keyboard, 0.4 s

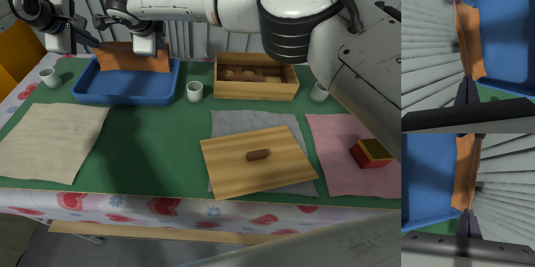R -125 326 587, 4 70 71, 4 -71 70, 3. L -335 326 598, 3 70 71, -5 71 -70, 3. Base. Head -12 53. Camera 458, 0 80 60, 100 0 0

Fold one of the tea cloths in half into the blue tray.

R> a1 f6 s24 k2 L> a2 f7 s24 k2
